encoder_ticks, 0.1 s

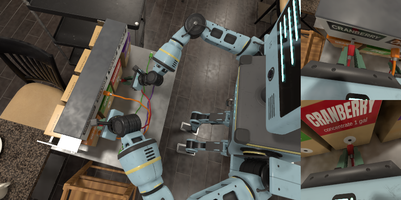R joints 118 18 -123 89 -150 57 107, 669 -94 855, 79 0 -61, 0 -100 0, 19. L joints 127 38 -100 91 -113 66 60, 675 206 1015, 60 0 -80, 0 -100 -1, 20. Torso joints 413. Base. Camera 498 291 1717, 0 -34 -94, -97 -24 9
3396,2250,653,3066,338,2696,3265,19,3495,2475,911,3084,763,2799,2732,20,413,0,0,2048

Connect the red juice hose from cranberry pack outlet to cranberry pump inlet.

3394,2247,655,3049,343,2685,3255,1,3492,2466,913,3065,766,2795,2721,0,413,0,0,2048
